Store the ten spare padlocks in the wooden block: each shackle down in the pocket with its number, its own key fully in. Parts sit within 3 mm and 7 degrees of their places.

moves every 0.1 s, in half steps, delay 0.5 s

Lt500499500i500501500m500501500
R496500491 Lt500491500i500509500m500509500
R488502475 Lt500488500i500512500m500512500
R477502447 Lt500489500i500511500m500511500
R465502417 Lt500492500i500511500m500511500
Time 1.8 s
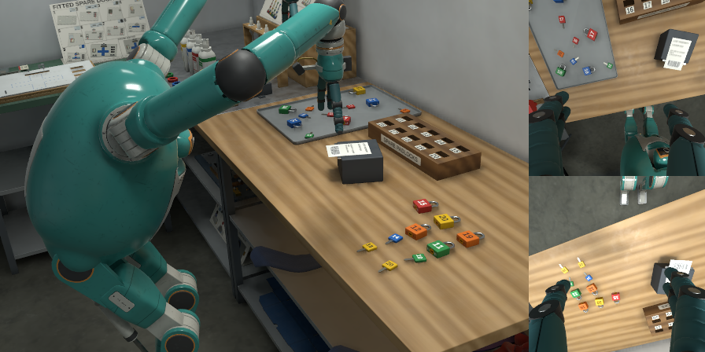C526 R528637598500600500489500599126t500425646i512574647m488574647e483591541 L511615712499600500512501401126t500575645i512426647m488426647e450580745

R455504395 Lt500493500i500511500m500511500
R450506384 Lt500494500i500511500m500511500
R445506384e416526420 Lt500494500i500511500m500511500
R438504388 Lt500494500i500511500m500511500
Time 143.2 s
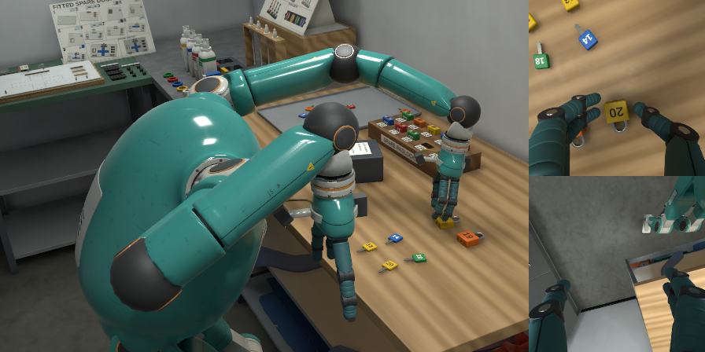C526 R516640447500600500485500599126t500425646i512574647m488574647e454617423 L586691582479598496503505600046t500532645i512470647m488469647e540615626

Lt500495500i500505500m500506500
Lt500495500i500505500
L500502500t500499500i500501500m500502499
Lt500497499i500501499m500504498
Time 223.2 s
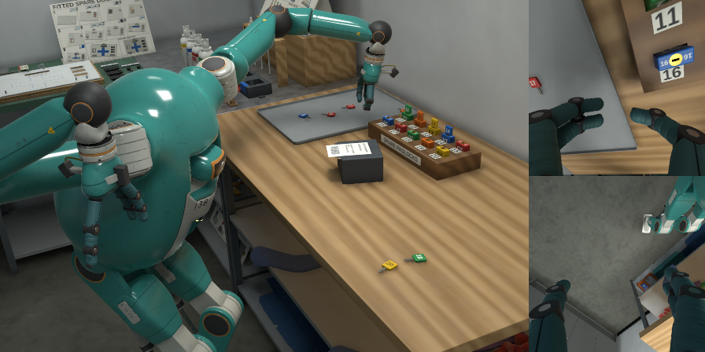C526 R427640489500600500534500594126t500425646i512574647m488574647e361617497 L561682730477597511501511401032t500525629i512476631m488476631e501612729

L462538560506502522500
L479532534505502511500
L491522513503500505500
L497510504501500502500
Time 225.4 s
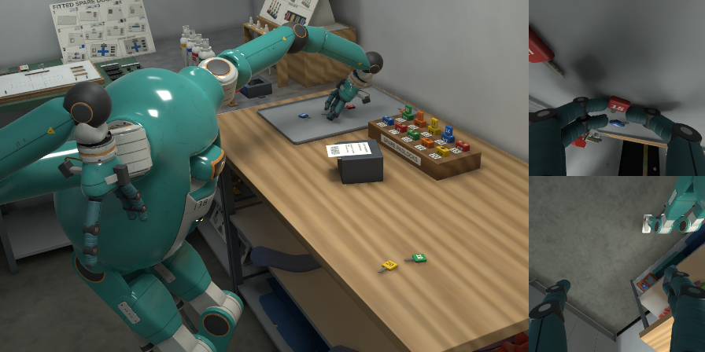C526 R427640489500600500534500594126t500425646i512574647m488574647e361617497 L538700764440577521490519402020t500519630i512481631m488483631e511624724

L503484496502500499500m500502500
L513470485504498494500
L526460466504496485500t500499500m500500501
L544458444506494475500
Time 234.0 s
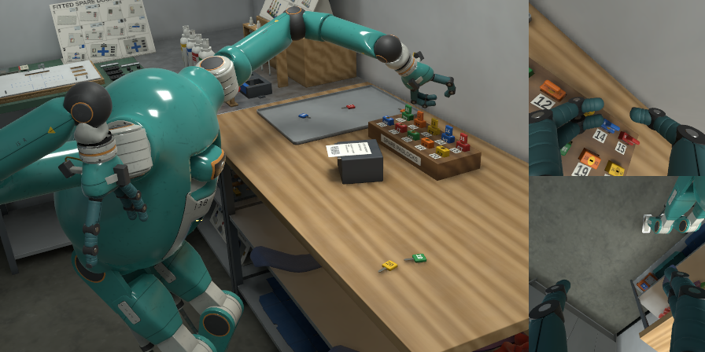C526 R427640489500600501534500594126t500425646i512574647m488574647e361617497 L611663688567572517569447451031t500525630i512476631m488476631e514612718

L417512596451470512500
L413520592453470513500
L408526586456470514500
L404530578457472516500e427524514
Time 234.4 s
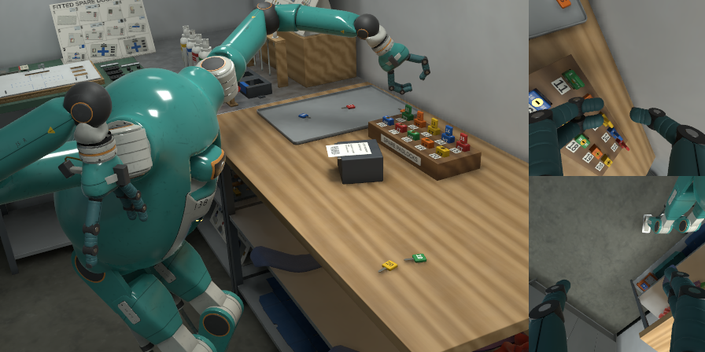C526 R427640489500600500534500594126t500425646i512574647m488574647e361617497 L598661713562578501578438491031t500525630i512476631m488476631e493610733

L402534573457472516500e430530511
L399540567459472517500e435528507
L397542562462474518500
L396546556465476519500e453502498
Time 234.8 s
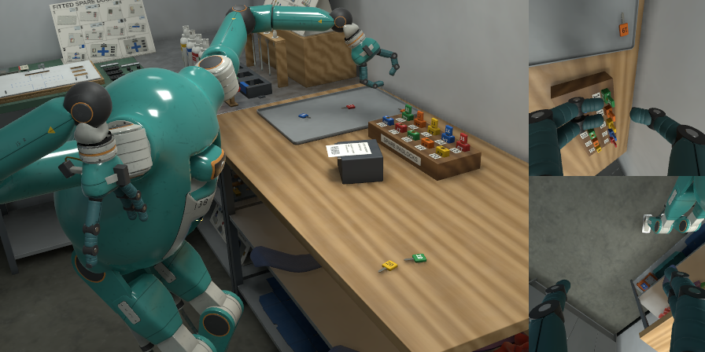C526 R427640489500600500534500594126t500425646i512574647m488574647e361617497 L579664733557581486580449531031t500525630i512476631m488476631e474612740

L394550552466478521500e466480494
L394552548467478520500e479470492
L393554546470478521500e493472494
L408554539474480519500e507482497
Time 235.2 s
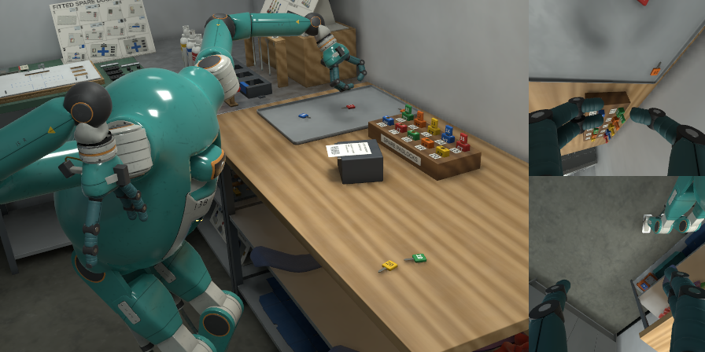C526 R427640489500600500534500594126t500425646i512574647m488574647e361617497 L554674750551580469574477563032t500525630i512476631m488476631e455619742

L429552531480486514500e520494500
L452544520487490510500e519504502
L478530510e512508503
L493518503
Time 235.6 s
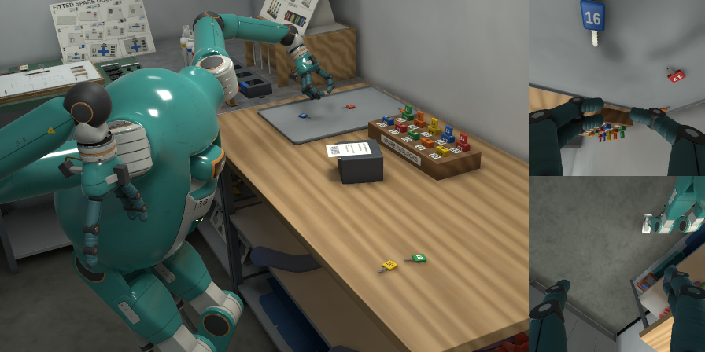C526 R427640489500600500534500594126t500425646i512574647m488574647e361617497 L530685760545578458563505578032t500525630i512476631m488476631e449614741

L500508500500500500500
hold
hold
hold
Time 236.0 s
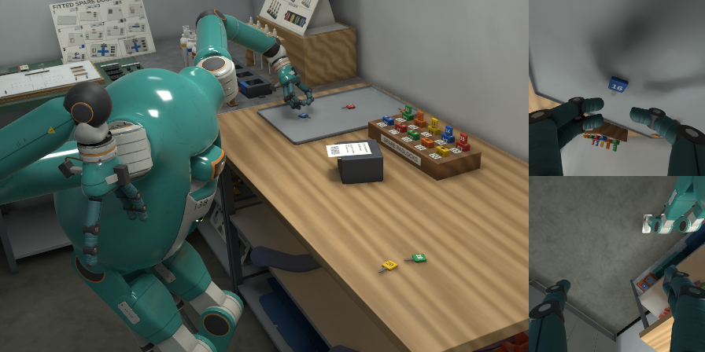C526 R427640489500600500534500594126t500425646i512574647m488574647e361617497 L519693765543577453555518581032t500525630i512476631m488476631e452614741

hold
L500506496
L501514493500502500500
L501520493
L502522495t500495500i500505500m500504500
L501518497t500494500m500505500
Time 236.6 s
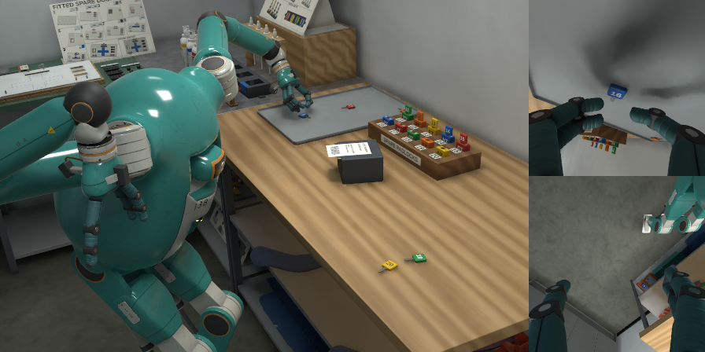C526 R427640489500600500534500594126t500425646i512574647m488574647e361617497 L519695765544577453555519581032t500525630i512476631m488476631e453615742

L500512500i500506500m500505500
Lt500497500i500506500m500505500
L498502501t500498500i500505500m500505500
Lt500502499i500501499m500500499
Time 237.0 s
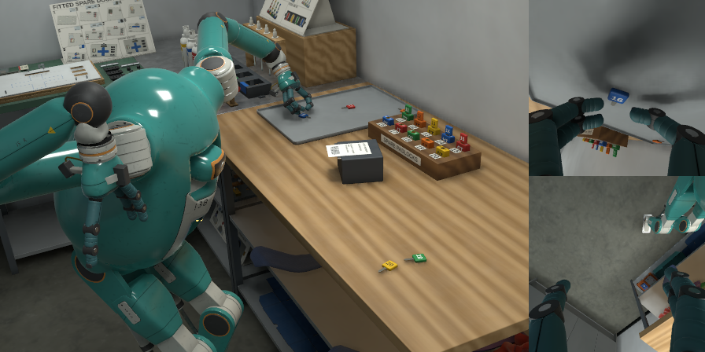C526 R427640489500600500534500594126t500425646i512574647m488574647e361617497 L519698764543577452556519581032t500525630i512476631m488476631e453616742

Lt500500498i500502498m500500499
Lt500498498i500503498m500501499
Li500502499
L500500500t500497499i500503500m500503500
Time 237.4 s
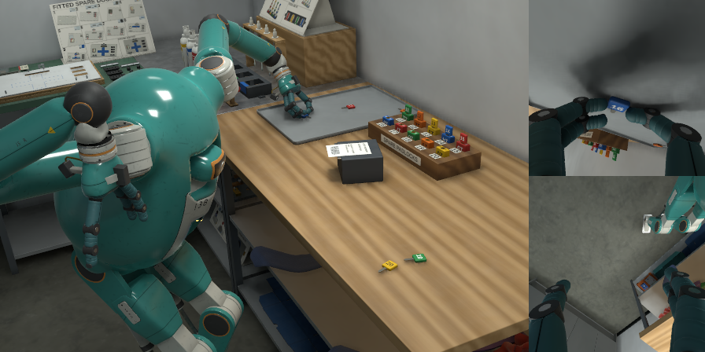C526 R427640489500600500534500594126t500425646i512574647m488574647e361617497 L519700763543576452556519581021t500519630i512481631m488481631e454617742

L500492500
L504484498502502499500t500499500m500501500
L519474498508506494500m500499500
L538466496516512488500e506472495
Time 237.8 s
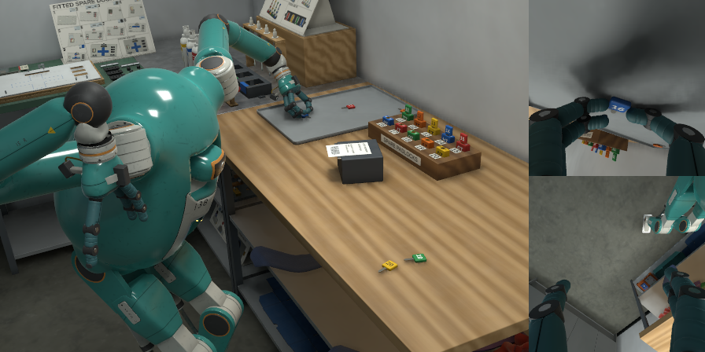C526 R427640489500600500534500594126t500425646i512574647m488574647e361617497 L519700763543577452556519581020t500520629i512483630m488484630e454617742

L565462493531524481500t500498499m500500501e523460492
L592466488544534472500e532462492
L607470478554540470500e525472493
L611470472562544468500
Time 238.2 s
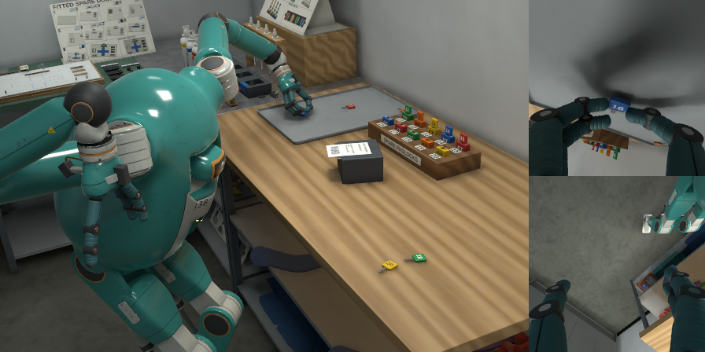C526 R427640489500600500534500594126t500425646i512574647m488574647e361617497 L520698763543577453557517580018t500519629i512483631m488486630e453616742

L608468462570550469500t500497499i500504499m500501499
L602468454571550473500t500496499
L584470447565544478500m500502499
L566474447560538483500t500496498i500505498
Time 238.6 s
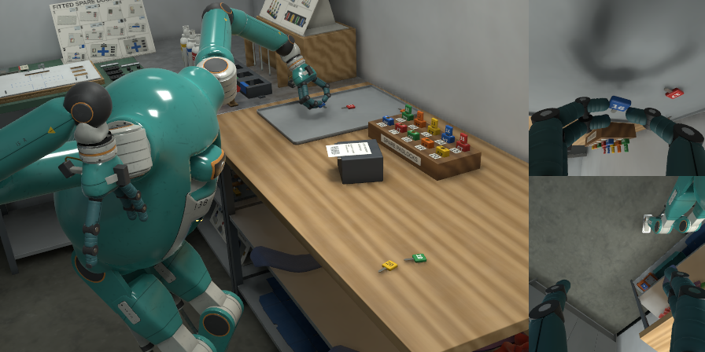C526 R427640489500600500534500594126t500425646i512574647m488574647e361617497 L539690761549581468575480563018t500519629i512483631m488485631e459608740

L554478450554534488500e537458476
L537484456540526492500t500495498i500506498m500501500e532466478
L525488464531520494500e526470479
L519490469527516496500t500496498e526470476
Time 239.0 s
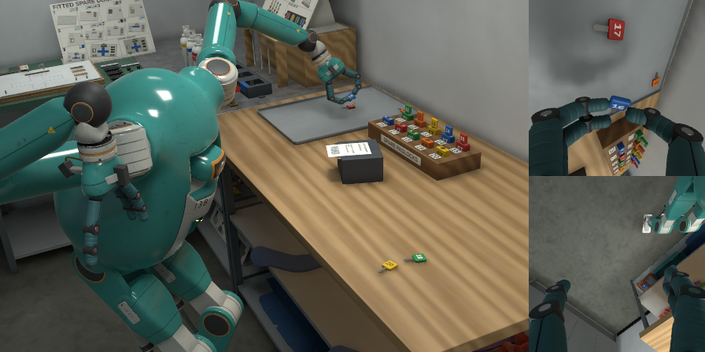C526 R427640489500600500534500594126t500425646i512574647m488574647e361617497 L560684753557581488582445518018t500519630i512483631m488486630e463603738

L517492470525516497500t500497499i500505498e529470473
L516492468526516499500t500498499m500499500e526476475
L518492463529518500500e515494491
L521490450538522500500
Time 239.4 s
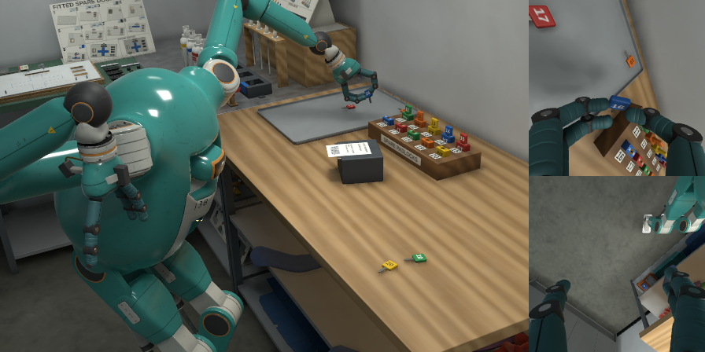C526 R427640489500600500534500594126t500425646i512574647m488574647e361617497 L570679744563578504576439478016t500518630i512483631m488487630e471595733

L525486440547526500500
L525486435550526498500
L519494438547524500500
L515504447540520501500t500497498
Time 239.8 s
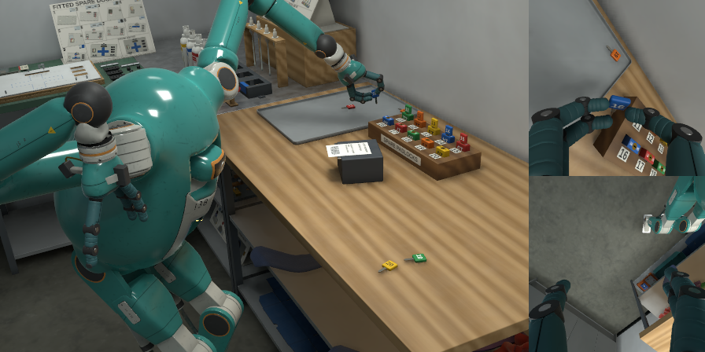C526 R427641489500600500534500594126t500425646i512574647m488574647e361617497 L574677737565575512571445456017t500519630i512483632m488487630e477589728

L509510467525512501500
L502514486511504499500
hold
L500504500500500500500
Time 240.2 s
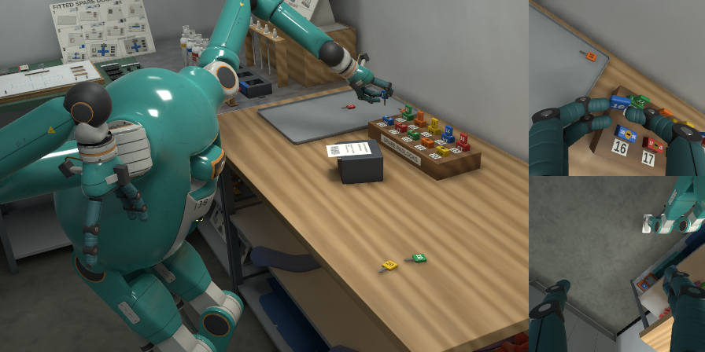C526 R427640489500600500534500594126t500425646i512574647m488574647e361617497 L579674724569568524560465428017t500519630i512483632m488487630e480592730

hold
hold
hold
L497500493500504500500
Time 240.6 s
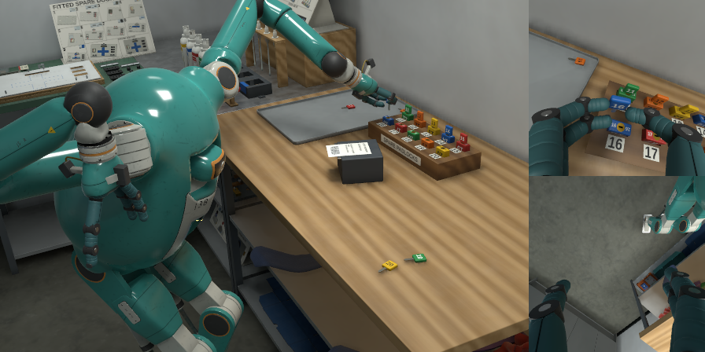C526 R427640489500600500534500594126t500425646i512574647m488574647e361617497 L581676718571564530555478419017t500519630i512483632m488487630e485597731

L495502485502508499500
L493506475503514496500
L491508471502516495500
L492506479502512495500
L497504488
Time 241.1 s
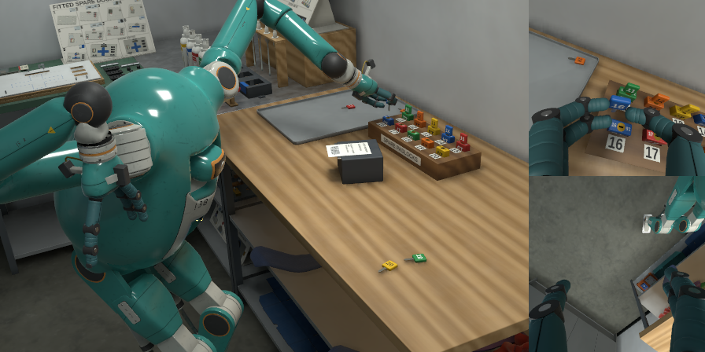C526 R427640489500600500534500594126t500425646i512574647m488574647e361617497 L581676718571564530554478419017t500519630i512483632m488487630e485598731

L499504494500502500500
hold
hold
hold
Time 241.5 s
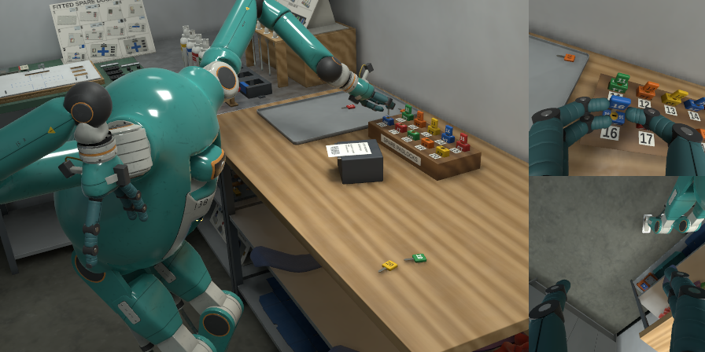C526 R427640489500600500534500594126t500425646i512574647m488574647e361617497 L579678712575562523545478414017t500519630i512483632m488487630e485597731

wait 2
L499502503
L499506503
L498510501
L500512500
L500510500502500499500
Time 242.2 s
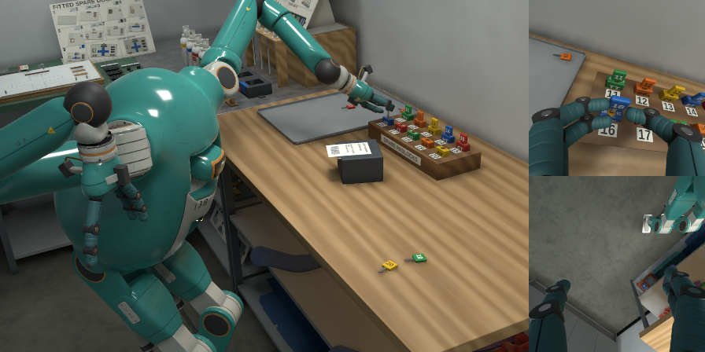C526 R427640489500600500534500594126t500425646i512574647m488574647e361617497 L579678711576561522544478413017t500519630i512483632m488487630e485598731

L500510500
L500512500
L502510499500502500500
L502510499
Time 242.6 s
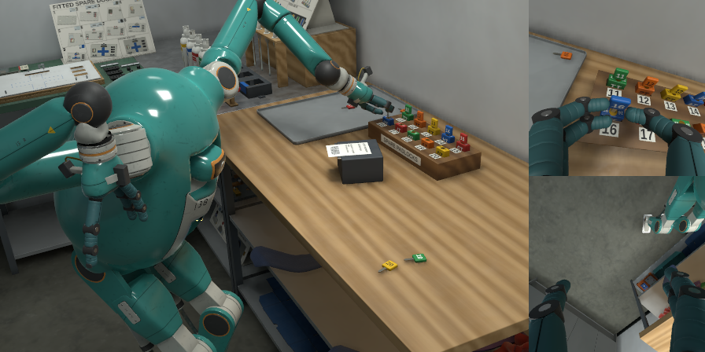C526 R427640489500600500534500594126t500425646i512574647m488574647e361617497 L579680712576561522544478413017t500519630i512483632m488487630e485598731

L500510500
L500510500
L500508500
hold
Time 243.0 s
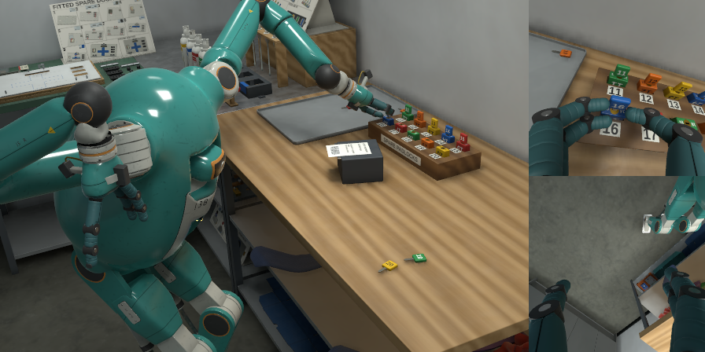C526 R427640489500600500534500594126t500425646i512574647m488574647e361617497 L579682712576561523544478413017t500519630i512483632m488487630e487600731

hold
hold
Lt500499499i500502499
Lt500500499i500501500
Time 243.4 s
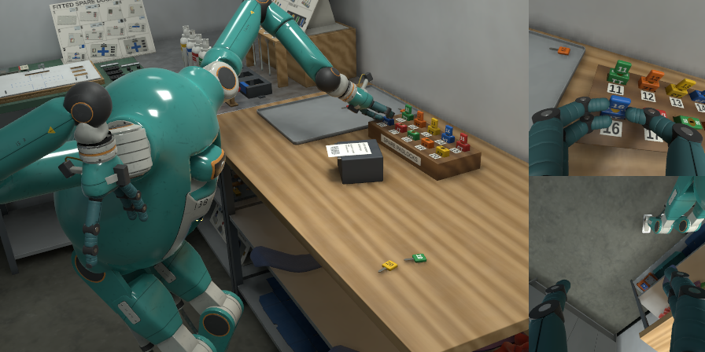C526 R427640489500600500534500594126t500425646i512574647m488574647e361617497 L579684711576561522543478412017t500519630i512483632m488487630e488601731

Lt500502500i500498500m500498500
Lt500503500i500497500m500497500
Lt500504500i500495500m500495500
Li500495500m500494500
Lm500494501
Li500499499
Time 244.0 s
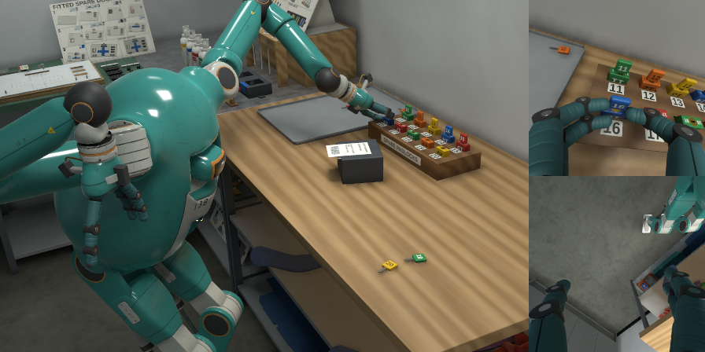C526 R427640489500600500534500594126t500425646i512574647m488574647e361617497 L579684711576561522543478412018t500520630i512483632m488487630e488601731

hold
hold
L500498500t500499500
L497494499
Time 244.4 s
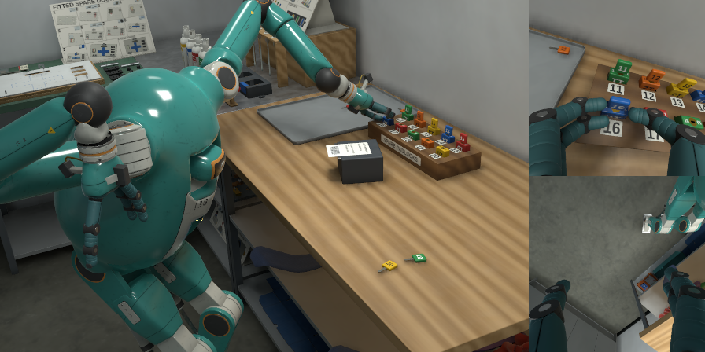C526 R427640489500600500534500594126t500425646i512574647m488574647e361617497 L579684711576561522543478412026t500523630i512479632m488482630e488601731

L496486500
L492476506498500501500
L490472525496498506500t500502500i500498500m500498500
L486474555495496513500
L485484580495494518500
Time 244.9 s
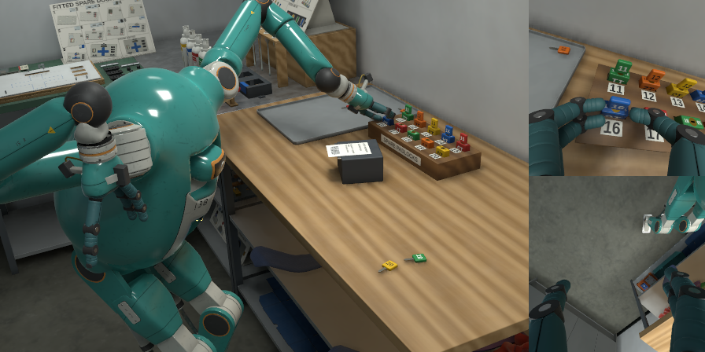C526 R427640489500600500534500594126t500425646i512574647m488574647e361617497 L579684711576561522543478412029t500524630i512478631m488478631e488601731

L483494601493490523500
L482500603493490523500
L487500586495492518500
L491500566497492512500e519482475
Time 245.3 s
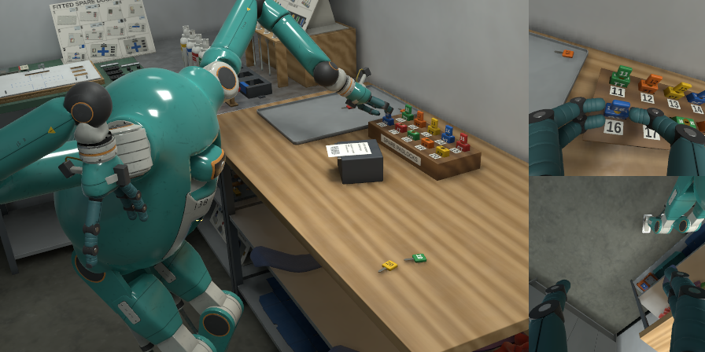C526 R427640489500600500534500594126t500425646i512574647m488574647e361617497 L577680714575563522544478413028t500523630i512478631m488478631e484596730

L491500562497492512500e506502499
L490500564498492514500e490524525
L487504586498490519500e487542539
L484508607496488524500
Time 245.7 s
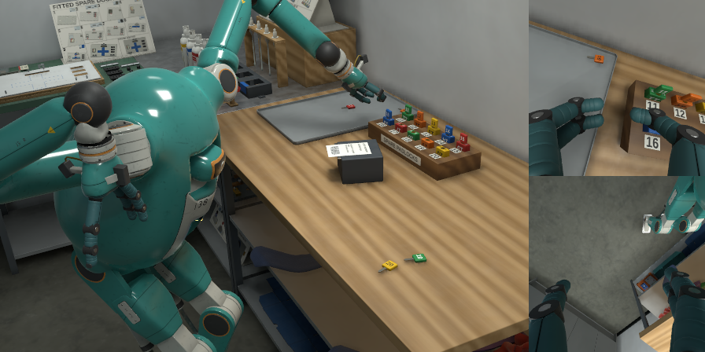C526 R427640489500600500534500594126t500425646i512574647m488574647e361617497 L573678734562575523553482417032t500525630i512476631m488476631e481586725

L483516610495488527500
L483526601496490524500
L487538575499492516500
L492548544501494511500
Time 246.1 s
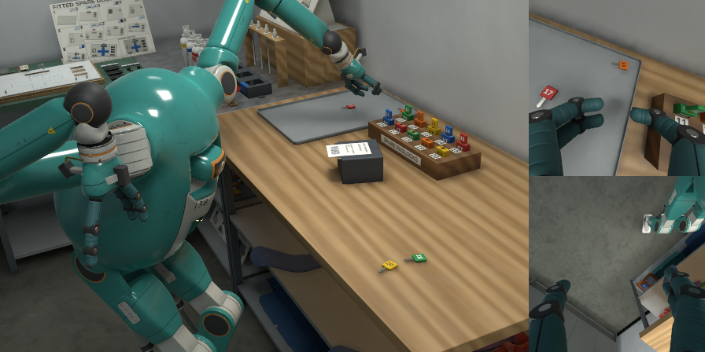C526 R427641489500600500534500594126t500425646i512574647m488574647e361617497 L571678749553581525559486421032t500525630i512476631m488476631e482586724

L497544521
L497532508
L498516501
hold
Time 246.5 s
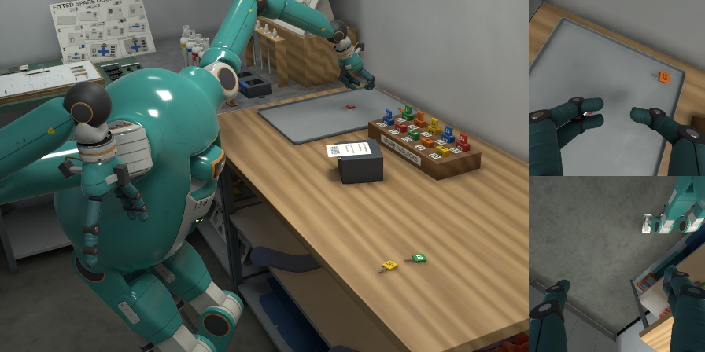C526 R427640489500600500534500594126t500425646i512574647m488574647e361617497 L567682772534591525568494427032t500525630i512476631m488476631e485598731

hold
hold
hold
L499510498
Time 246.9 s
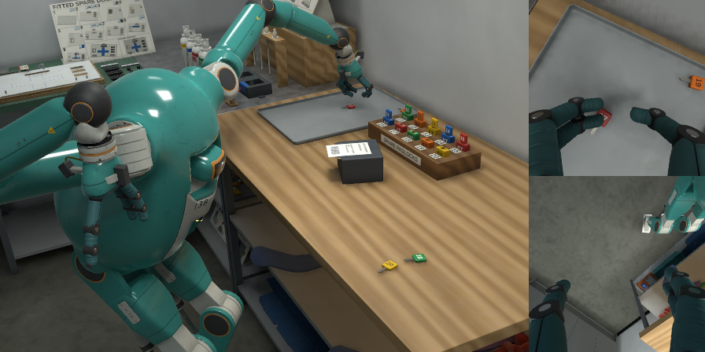C526 R427640489500600500534500594126t500425646i512574647m488574647e361617497 L566692778529592525570497428032t500525630i512476631m488476631e489605733

L497520495
L499526494
L498524496500498500500
L499520498
L500512500
